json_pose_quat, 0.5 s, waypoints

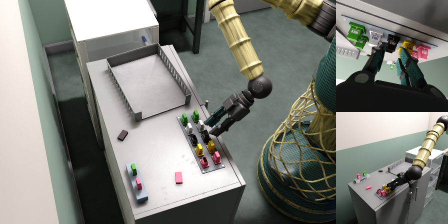R 677 -209 77, 66 -23 -71, 34 94 1, 36. Base. Camera 1398 350 1264, -41 -47 -78, -77 64 2
{"arm": {"position": [0.677, -0.209, 0.077], "rotation": [0.373, 0.163, 0.911, -0.061], "gripper": 0.036}, "base": [0.000, 0.000, 0.000]}

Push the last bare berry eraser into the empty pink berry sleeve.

{"arm": {"position": [0.766, -0.193, 0.103], "rotation": [0.377, -0.100, 0.920, 0.044]}}
